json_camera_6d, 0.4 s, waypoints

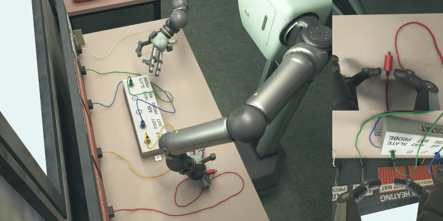R -110 -220 1456, -70 68 20, 52 68 -51, 25, tips 0 -22 129, 23 102 129, 0 21 131, -23 102 130. L 157 243 1318, 52 33 79, 22 84 -49, 24, tips 0 21 127, 23 -103 128, 0 -20 130, -23 -103 129. Base. Camera 1225, -1 -57 -82
{"right": {"position": [-0.110, -0.220, 1.456], "rotation": [0.487, 0.258, 0.834, 0.520, 0.682, -0.514], "gripper": 0.025, "thumb": [0.000, -0.022, 0.129], "index": [0.023, 0.102, 0.129], "middle": [0.000, 0.021, 0.131], "ring": [-0.023, 0.102, 0.130]}, "left": {"position": [0.157, 0.243, 1.318], "rotation": [0.827, -0.433, -0.360, 0.224, 0.840, -0.495], "gripper": 0.024, "thumb": [0.000, 0.021, 0.127], "index": [0.023, -0.103, 0.128], "middle": [0.000, -0.020, 0.130], "ring": [-0.023, -0.103, 0.129]}, "base": [0.000, 0.000, 0.000]}

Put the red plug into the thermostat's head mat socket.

{"right": {"position": [-0.103, -0.240, 1.450], "rotation": [0.487, 0.257, 0.835, 0.520, 0.682, -0.514], "gripper": 0.025, "thumb": [0.000, -0.022, 0.129], "index": [0.023, 0.102, 0.130], "middle": [0.000, 0.021, 0.131], "ring": [-0.023, 0.104, 0.129]}, "left": {"position": [0.158, 0.245, 1.322], "rotation": [0.827, -0.429, -0.363, 0.223, 0.844, -0.488], "gripper": 0.025, "thumb": [0.000, 0.023, 0.131], "index": [0.023, -0.102, 0.129], "middle": [0.000, -0.020, 0.131], "ring": [-0.023, -0.103, 0.129]}, "base": [0.000, 0.000, 0.000]}
